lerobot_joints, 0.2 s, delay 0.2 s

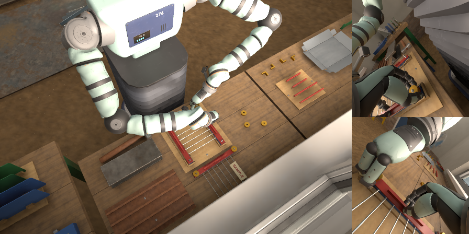R joints 56 18 -63 82 84 -63 -10, 417 91 32, 0 0 -100, 0 100 0, 1, tips 12 32 104, 20 46 105, 5 46 104. L joints 56 58 -86 124 57 -39 19, 316 88 34, 0 -1 -100, -19 98 -1, 19, tips 18 -22 104, 21 -51 105, 4 -55 106. Torso joints 232. Base. Camera 709 -263 1001, -37 22 -90, 52 85 0
{"right_j1.pos": 56.4, "right_j2.pos": 17.9, "right_j3.pos": -63.2, "right_j4.pos": 82.1, "right_j5.pos": 83.6, "right_j6.pos": -63.5, "right_j7.pos": -9.7, "right_grip.pos": 1, "right_thumb_x.pos": 11.6, "right_thumb_y.pos": 32.5, "right_thumb_z.pos": 104.4, "right_index_x.pos": 19.6, "right_index_y.pos": 45.6, "right_index_z.pos": 105.0, "right_middle_x.pos": 4.9, "right_middle_y.pos": 45.7, "right_middle_z.pos": 104.4, "left_j1.pos": 55.7, "left_j2.pos": 58.2, "left_j3.pos": -85.9, "left_j4.pos": 123.7, "left_j5.pos": 57.0, "left_j6.pos": -39.0, "left_j7.pos": 18.8, "left_grip.pos": 23, "left_thumb_x.pos": 18.4, "left_thumb_y.pos": -21.9, "left_thumb_z.pos": 104.2, "left_index_x.pos": 21.0, "left_index_y.pos": -50.9, "left_index_z.pos": 105.1, "left_middle_x.pos": 4.2, "left_middle_y.pos": -55.2, "left_middle_z.pos": 105.8, "t1.pos": 231.6, "forward.pos": 0.0, "left.pos": 0.0, "turn_left.pos": 0.0}

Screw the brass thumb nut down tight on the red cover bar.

{"right_j1.pos": 56.1, "right_j2.pos": 17.9, "right_j3.pos": -63.3, "right_j4.pos": 82.0, "right_j5.pos": 83.4, "right_j6.pos": -63.3, "right_j7.pos": -10.0, "right_grip.pos": 0, "right_thumb_x.pos": 13.5, "right_thumb_y.pos": 50.4, "right_thumb_z.pos": 97.3, "right_index_x.pos": 17.5, "right_index_y.pos": 35.3, "right_index_z.pos": 100.7, "right_middle_x.pos": 4.3, "right_middle_y.pos": 37.5, "right_middle_z.pos": 100.2, "left_j1.pos": 56.4, "left_j2.pos": 58.1, "left_j3.pos": -86.3, "left_j4.pos": 123.2, "left_j5.pos": 57.8, "left_j6.pos": -38.4, "left_j7.pos": 17.6, "left_grip.pos": 55, "left_thumb_x.pos": 11.1, "left_thumb_y.pos": -9.3, "left_thumb_z.pos": 104.3, "left_index_x.pos": 19.8, "left_index_y.pos": -67.5, "left_index_z.pos": 105.3, "left_middle_x.pos": 5.2, "left_middle_y.pos": -65.2, "left_middle_z.pos": 105.6, "t1.pos": 231.4, "forward.pos": -0.1, "left.pos": 0.0, "turn_left.pos": 0.0}
